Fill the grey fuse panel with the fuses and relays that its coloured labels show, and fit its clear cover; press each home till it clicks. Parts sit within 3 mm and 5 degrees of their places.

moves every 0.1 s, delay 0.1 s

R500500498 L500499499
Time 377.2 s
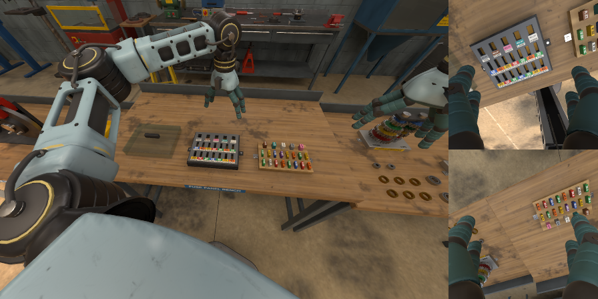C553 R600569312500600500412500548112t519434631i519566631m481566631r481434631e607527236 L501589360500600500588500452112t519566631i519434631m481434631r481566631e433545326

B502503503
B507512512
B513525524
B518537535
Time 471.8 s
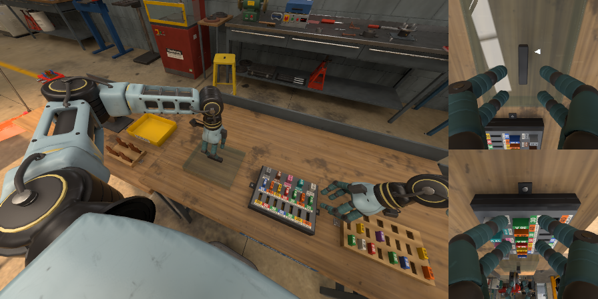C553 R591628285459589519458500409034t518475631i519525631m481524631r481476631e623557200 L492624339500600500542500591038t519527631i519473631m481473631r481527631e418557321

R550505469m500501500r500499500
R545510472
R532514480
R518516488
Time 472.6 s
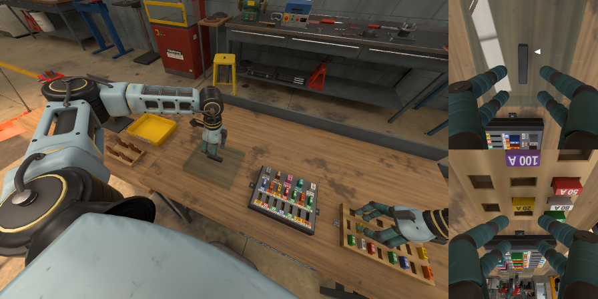C553 R611634273459589519458500409034t518475631i519525631m481525631r481475631e622559191 L492624339500600500542500591038t519527631i519473631m481473631r481527631e418557321

hold
R500505499
R500512499
R500515499
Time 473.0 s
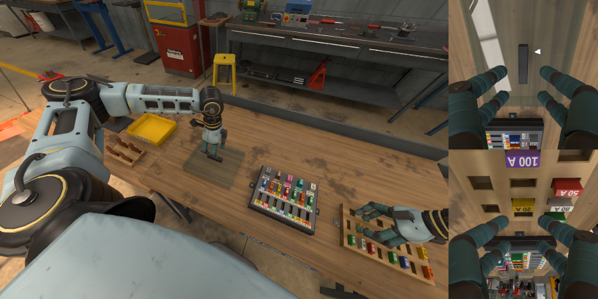C553 R611636273459589519458500409034t518475631i519525631m481525631r481475631e622560192 L492624339500600500542500591038t519527631i519473631m481473631r481527631e418557321

R500515499t500505500i500495500m500496500r500505500
R499510499
R499506499m500496500r500504500
Rt500507498i500490498m500491498r500509498
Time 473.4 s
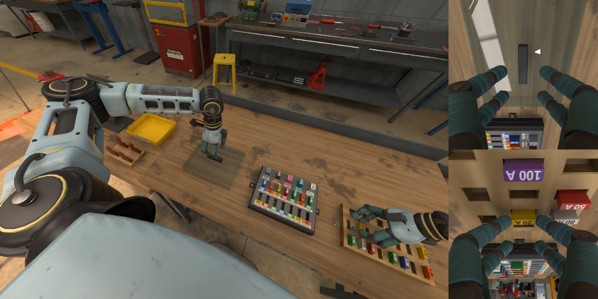C553 R611640273459589519458500409027t518479631i519522631m481521631r481479631e622561193 L492624339500600500542500591038t519527631i519473631m481473631r481527631e418557321

R499499499t500513495i500481493m500482493r500518493
R499489499t500514495i500480492m500482493r500518493
R498476500t500509497i500485495m500492497r500508497
R492462502t500506498i500490497m500504502r500496502
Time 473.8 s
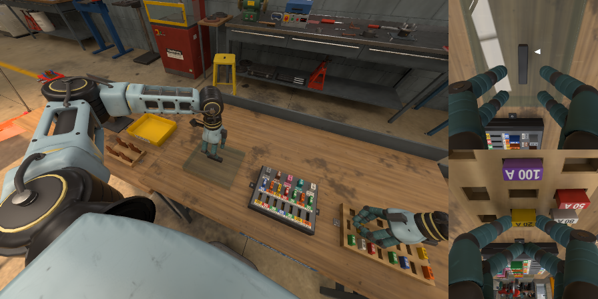C553 R611635273459589519458500409024t518481631i519521631m481507626r481493626e622560192 L492624339500600500542500591038t519527631i519473631m481473631r481527631e418557321

R483454505t500504499i500493498m500507503r500492503
R467463510t500503499i500495498m500508503r500492503
R452478515t500502500i500496499m500508503r500493503e503494511
R441491519t500501500i500497499m500506502r500494502e505495521
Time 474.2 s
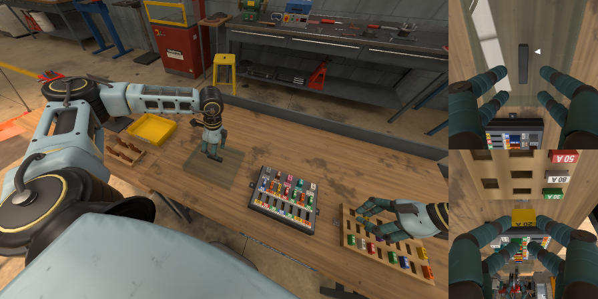C553 R602624277459589519458500409025t518480631i519522631m481515629r481486629e622558191 L492624339500600500542500591038t519527631i519473631m481473631r481527631e418557321

R437497520i500498499m500505501r500495501e505496528
R436499520e503497533
R436499519i500497499e502496538
R436499519t500504499i500493498m500497499r500504499
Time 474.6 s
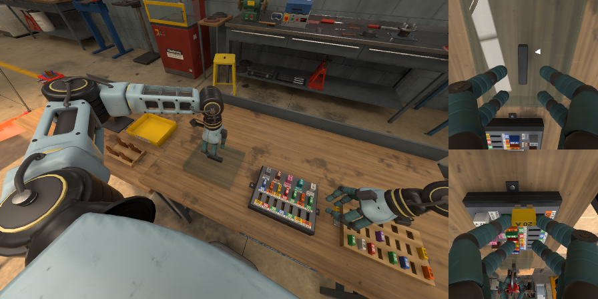C553 R580623284459589519458500409026t518480631i519522631m481519630r481481630e623556202 L492624339500600500542500591038t519527631i519473631m481473631r481527631e418557321

R436500519t500507498i500489497m500492498r500508498
R436500519t500508497i500487496m500490497r500510497
R436500519t500508498
R436499519t500506499i500490498m500498500r500501500e486496555
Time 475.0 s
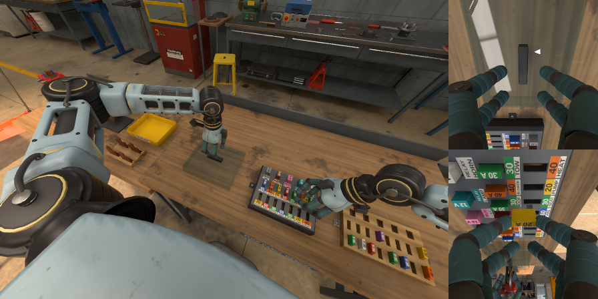C553 R558624291459589518458500409024t518481631i519521630m481511628r481490628e622555219 L492624339500600500542500591038t519527631i519473631m481473631r481527631e418557321

R437500520t500504499i500493498m500503501r500497501e479495559
R440504519i500494499m500506502r500495502
R444508517t500503499i500495499m500506502r500494502
R460514511i500496499
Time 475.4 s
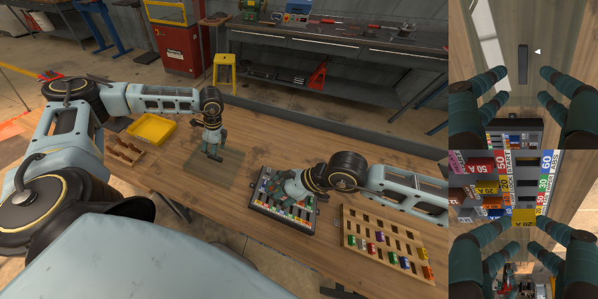C553 R537625298459589518458500409025t518480631i519522631m481515629r481486629e614554239 L492624339500600500542500591038t519527631i519473631m481473631r481527631e418557321

R478517506t500502500i500497499m500504501r500496501
R492514501
Rt500501500
Rr500498500
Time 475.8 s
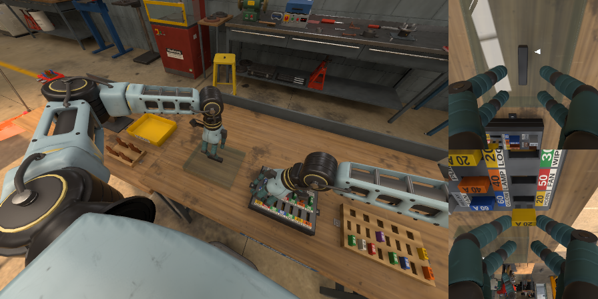C553 R531629299459589519458500409026t518480631i519522631m481518630r481483630e611557244 L492624339500600500542500591038t519527631i519473631m481473631r481527631e418557321

Rm500501500
Ri500498500
hold
Rt500503499i500496499m500499500r500501500
Ri500494499m500498500r500502500
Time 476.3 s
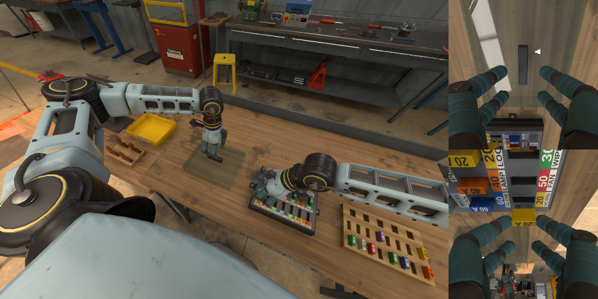C553 R531630299459589519458500409026t518480631i519522631m481519630r481481630e611557244 L492624339500600500542500591038t519527631i519473631m481473631r481527631e418557321

R501500498t500503499
Ri500495499
Ri500496499m500501500
Rr500499500
Rt500502499i500497499
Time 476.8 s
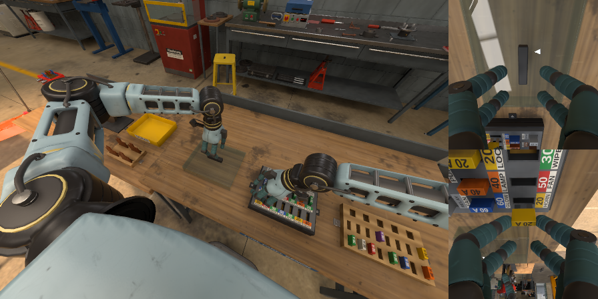C553 R531630299459589519458500409026t518480631i519522631m481518630r481483630e611557244 L492624339500600500542500591038t519527631i519473631m481473631r481527631e418557321

Rm500501500r500498500
R501502499t500501500i500497499m500501500
R501507499t500503500i500494499m500498500r500502500
R501512499t500506498i500490497m500494498r500506498
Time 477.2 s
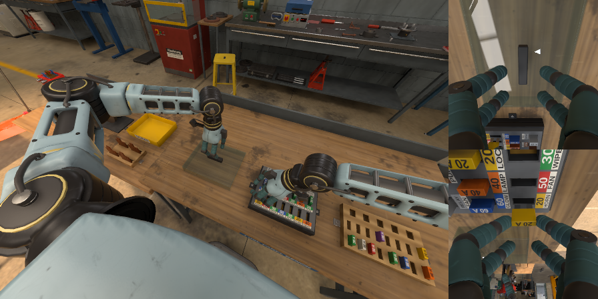C553 R531631299459589519458500409026t518480631i519521631m481518630r481482630e611557244 L492624339500600500542500591038t519527631i519473631m481473631r481527631e418557321

R500514499t500507498r500507498
R500512499t500503499i500495498m500498499r500502499
R500509499t500499500i500501500m500504501r500496501
Rt500497500i500503500m500507501r500493501
